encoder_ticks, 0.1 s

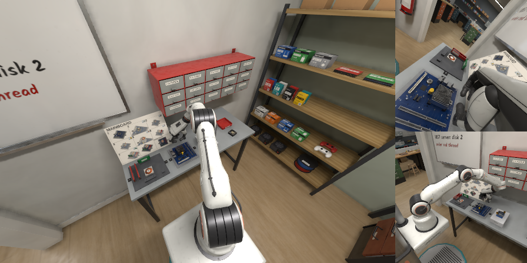R joints 23 62 62 -115 -86 79, 702 -124 77, 4 4 -100, 11 99 5, 8, tips 24 45 154, 25 88 156, 8 62 106, -14 57 94, -30 56 85. Torso joints 578. Base. Camera 13 112 881, 61 -37 -70, -52 -85 0
2309,2752,2758,745,1071,2946,8,24,45,154,25,88,156,8,62,106,-14,57,94,-30,56,85,578,0,0,2048

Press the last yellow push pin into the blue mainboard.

2324,2755,2759,774,1085,3000,9,24,45,154,24,88,156,8,62,106,-14,57,94,-30,55,85,578,0,0,2048
